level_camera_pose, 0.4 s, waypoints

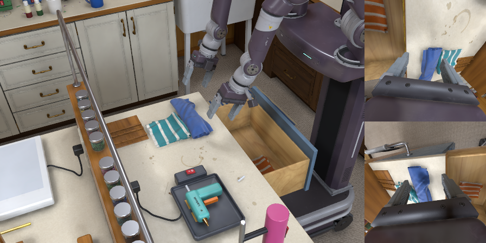R 11 899 1305, -38 91 -18, 84 42 35, 80. L 97 899 1098, -42 91 -2, -85 -40 -33, 80. Base. Camera 1780, -3 64 77, 100 4 0
R503725576462591482584542535080 L524725525458591498415460467080 B500500500

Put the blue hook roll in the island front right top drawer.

R494726574482598492591520537085 L517726521481598498409482463085
